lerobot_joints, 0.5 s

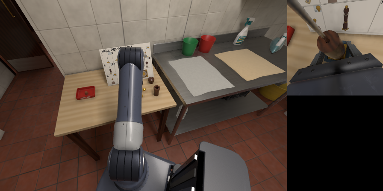R joints 71 61 79 84 28 64, 356 -550 47, 62 -35 -70, -50 -87 0, 74. Torso joints 522. Camera -32 78 745, 23 -62 -75, -93 -35 0
{"j1.pos": 71.4, "j2.pos": 60.7, "j3.pos": 79.2, "j4.pos": 84.5, "j5.pos": 28.2, "j6.pos": 64.3, "grip.pos": 67, "t1.pos": 521.7}

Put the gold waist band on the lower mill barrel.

{"j1.pos": 74.2, "j2.pos": 56.0, "j3.pos": 85.2, "j4.pos": 85.0, "j5.pos": 29.8, "j6.pos": 61.3, "grip.pos": 67, "t1.pos": 521.8}
